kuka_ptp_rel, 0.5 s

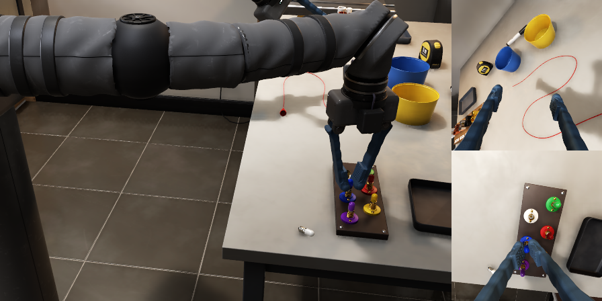R joints 89 -9 -94 30 125 -105 140, 678 31 50, 1 0 -100, 92 38 1, 8. L joints 61 76 -61 121 67 -88 -148, 584 456 135, 69 27 -67, -38 -65 -65, 90. Camera 624 -707 547, -18 83 -53, 98 22 1

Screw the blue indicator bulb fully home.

R: PTP_REL {A1 -0.25, A2 -0.28, A3 0.92, A4 -0.59, A5 -0.73, A6 -0.40, A7 0.77}
R: GRIP(22.7)
